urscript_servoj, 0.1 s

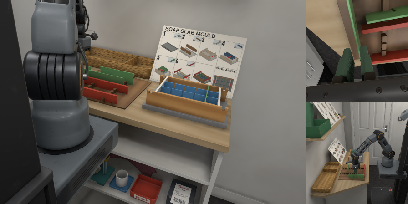R joints -30 26 103 1 51 30, 450 231 115, 0 1 -100, 0 -100 -1, 14. Torso joints 505. Base. Camera -314 -343 415, 86 24 -46, 32 -94 11
servoj([-0.5310, 0.4464, 1.8008, 0.0128, 0.8910, 0.5212])
rq_move(216)
set_torso([0.505])
set_base([0.000, 0.000, 0.0000])

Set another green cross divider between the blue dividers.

servoj([-0.5334, 0.4897, 1.8204, 0.0133, 0.8272, 0.5222])
set_base([0.000, 0.000, -0.0002])
